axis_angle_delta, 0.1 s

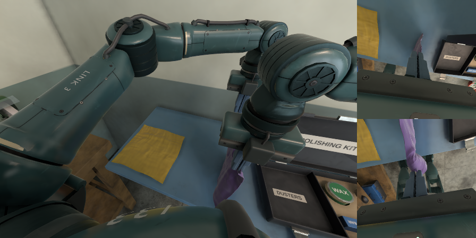R 291 -44 269, 0 0 -100, 2 -100 0, 2. L 508 -42 268, -1 0 -100, 2 -100 0, 2. Base. Head 20 41. Camera 108 28 531, 71 26 -66, 35 -94 0

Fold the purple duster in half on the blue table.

right position: 0.0 -0.6 0.8; rotation: -0.92 0.39 -0.01 0.2; gripper: 0.0
left position: 0.0 -0.6 0.6; rotation: -0.98 -0.07 -0.17 0.1; gripper: 0.0
base: 0.0 0.0 0.0
head: -0.1 0.0
